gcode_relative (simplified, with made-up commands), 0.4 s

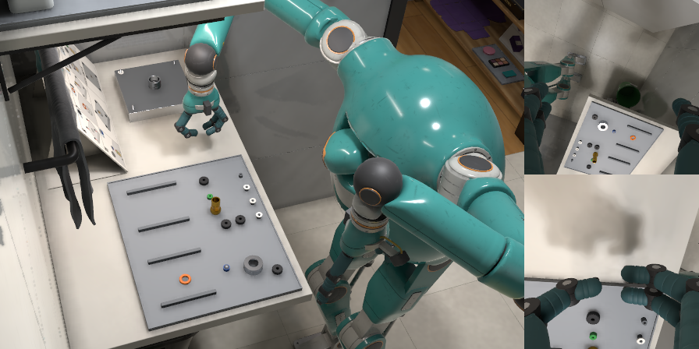R 359 -331 68, -1 -1 -100, -100 -3 1, 17, tips 0 -18 129, 12 17 131, -12 16 130. L 339 320 320, -1 0 -100, 96 26 -1, 126, tips 0 75 145, 12 -74 147, -12 -74 147. Base. Camera 849 885 1350, -33 -59 -74, -90 42 6

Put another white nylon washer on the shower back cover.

T1 G91 G1 X-30.3 Y98.3 Z-8.0 A0.0 B-0.1 C10.2 S17.5
